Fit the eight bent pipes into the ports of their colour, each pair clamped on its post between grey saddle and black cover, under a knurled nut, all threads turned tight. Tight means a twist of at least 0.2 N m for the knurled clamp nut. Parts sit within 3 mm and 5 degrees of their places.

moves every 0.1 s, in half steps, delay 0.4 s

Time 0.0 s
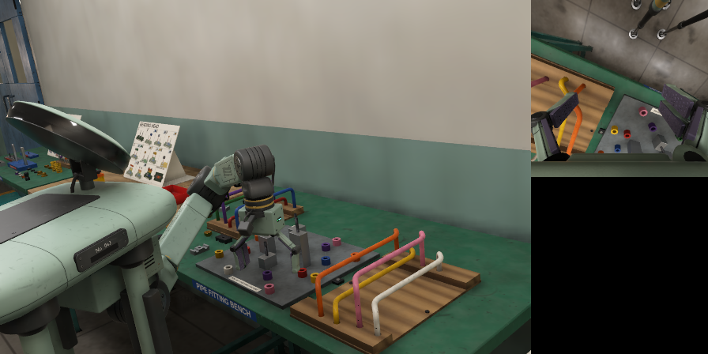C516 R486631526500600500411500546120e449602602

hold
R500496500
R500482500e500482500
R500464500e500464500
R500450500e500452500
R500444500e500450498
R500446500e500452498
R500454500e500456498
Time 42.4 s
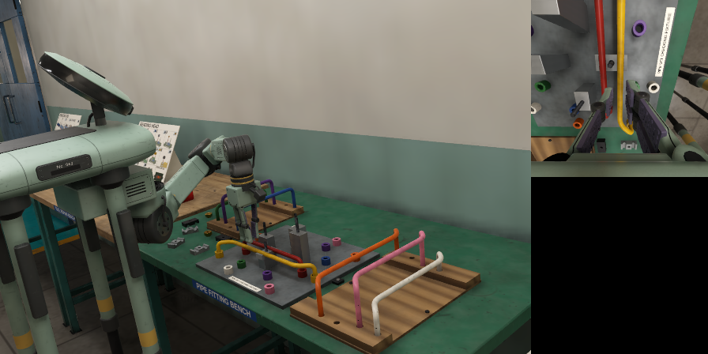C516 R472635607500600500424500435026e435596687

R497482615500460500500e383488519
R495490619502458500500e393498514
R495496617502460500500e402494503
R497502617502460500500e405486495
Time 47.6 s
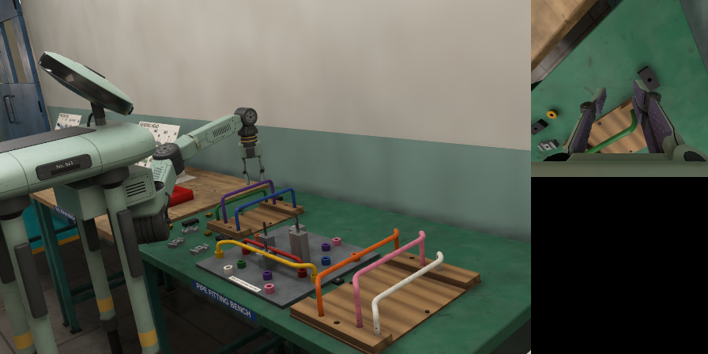C516 R471642754500600499600500506043e404600696

R514510501500462500500
R512512501500462500500
R512516501500464500500
R512522501500466500500
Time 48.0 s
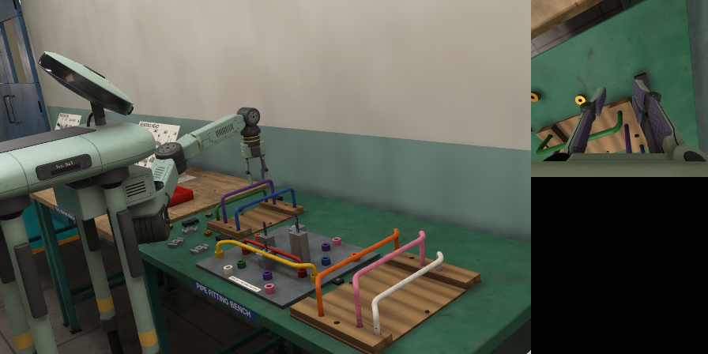C516 R474642754500600500595500532043e407599695

R510530499500474500500
R506536500500478500500
R502530500
R502522500500496500500
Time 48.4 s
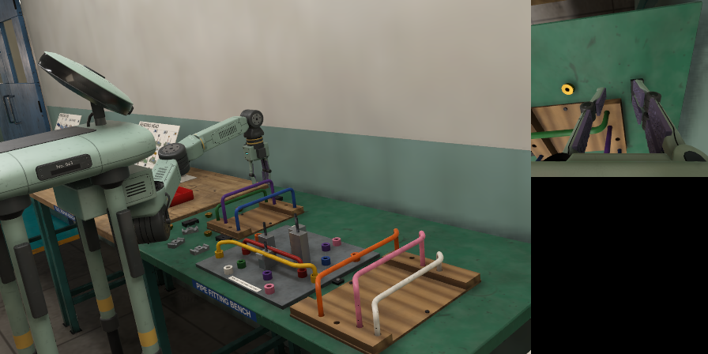C516 R476645754500600500583500556043e409600695

hold
R500504500
hold
hold
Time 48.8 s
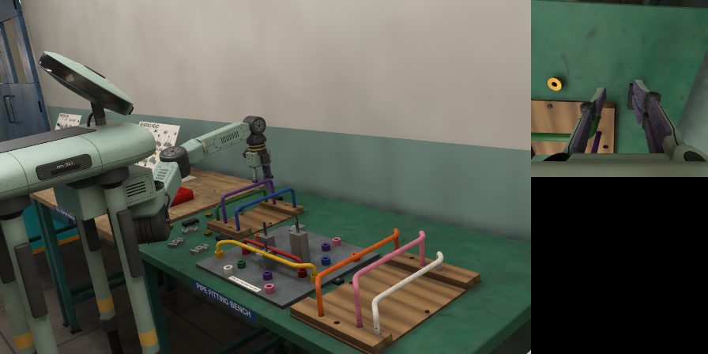C516 R478651754500600500575500566043e409603696

R500488500500502500528
R502474500500506500500
R504464500500516500500
R506464500500526500500
R508472501500534500500
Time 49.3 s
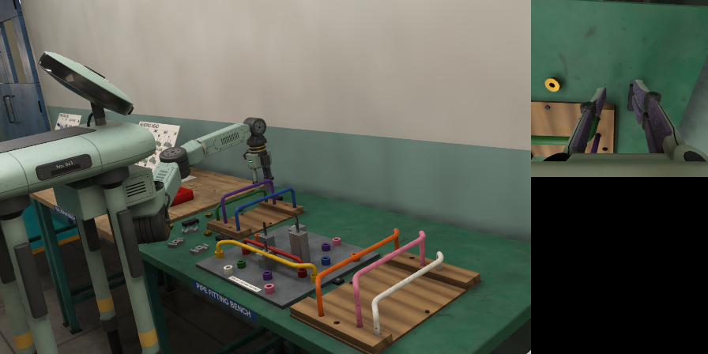C516 R478652754500600500575500566043e409604696

R510478499500538500500
R510484499500540500500
R508488501500540500500
R508494501500540500500
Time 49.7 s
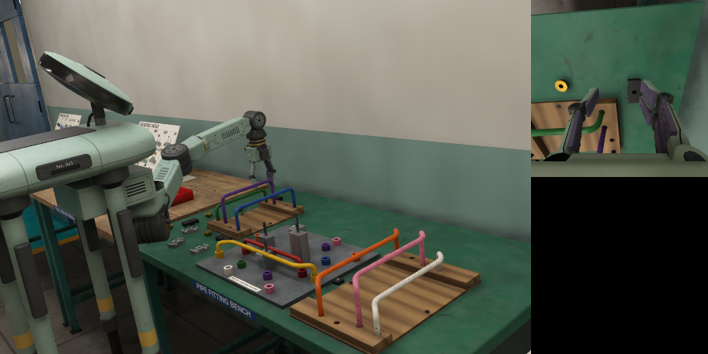C516 R478645754500600500583500555070e411601695

R510496501502540500500
R508496501502540500500
R508498499500540500500
R508500499500538500500
